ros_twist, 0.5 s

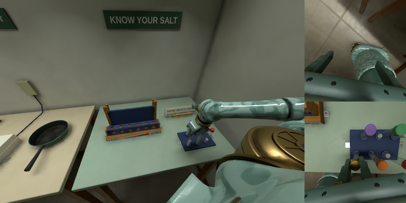R 263 -442 938, 19 -5 -98, -24 -97 0, 22. L 278 239 761, 0 0 -100, 0 -100 0, 110. Base. Head -38 37. Camera 125 -53 1418, 63 -49 -60, -61 -79 0

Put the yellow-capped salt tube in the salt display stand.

right_twist: {linear: {x: 0.060, y: 0.045, z: 0.112}, angular: {x: 0.00, y: 0.00, z: 0.00}}
right_gripper: {position: 0.018}
left_twist: {linear: {x: 0.000, y: 0.000, z: 0.000}, angular: {x: 0.00, y: 0.00, z: 0.00}}
left_gripper: {position: 0.110}
cmd_vel: {linear: {x: 0.000, y: 0.000}, angular: {z: 0.000}}
head: {pan: 0.00, tilt: 0.00}
